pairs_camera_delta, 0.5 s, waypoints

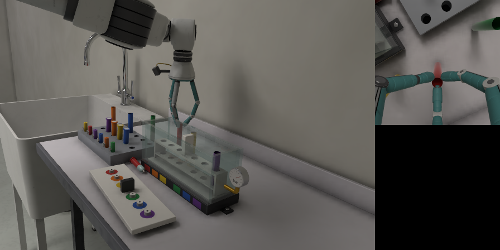R -26 -7 1043, -5 95 30, 37 -26 89, 13, tips 0 -12 200, 11 7 200, -13 7 200. Base. Camera 411, 5 -95 -30

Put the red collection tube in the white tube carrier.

position x=+1 y=-21 z=-8 rotation rx=+0.3 ry=-0.4 rz=+0.4 grip=-13 thumb thumb_x=+0 thumb_y=+3 thumb_z=-2 index index_x=-5 index_y=-4 index_z=-3 middle middle_x=+7 middle_y=-4 middle_z=-3 | base forward=+0 left=+0 turn_left=+0.0
